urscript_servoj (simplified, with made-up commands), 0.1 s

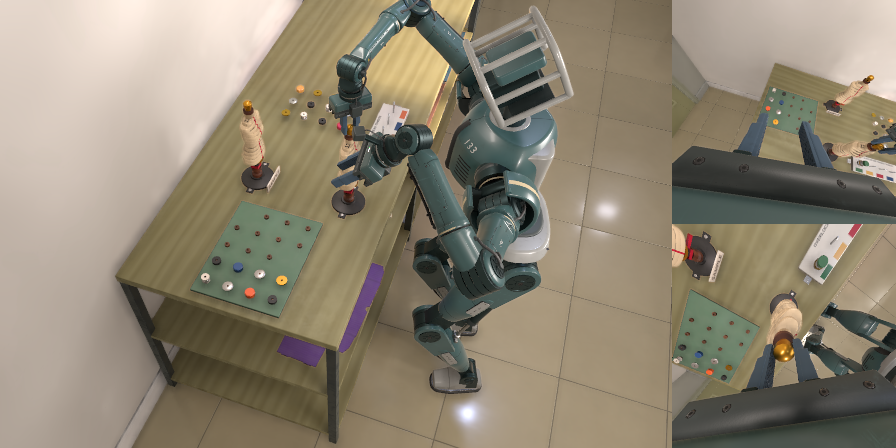R joints 125 31 -111 100 -60 84 123, 434 -114 324, 0 0 -100, -87 -49 0, 26. L joints 144 65 -95 114 -82 84 43, 433 258 531, 72 -13 -68, -17 -98 0, 44. Torso joints 384. Base. Camera 364 1243 1585, 5 -62 -78, -100 -8 0
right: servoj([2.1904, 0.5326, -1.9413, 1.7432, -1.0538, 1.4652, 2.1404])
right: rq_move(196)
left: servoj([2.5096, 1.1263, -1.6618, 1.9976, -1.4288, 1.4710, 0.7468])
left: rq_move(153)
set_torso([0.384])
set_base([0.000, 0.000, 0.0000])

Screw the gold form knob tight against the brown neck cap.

right: servoj([2.2434, 0.5136, -2.0141, 1.7402, -1.0088, 1.4200, 2.6064])
right: rq_move(255)
left: servoj([2.5089, 1.1254, -1.6623, 1.9972, -1.4293, 1.4703, 0.7471])
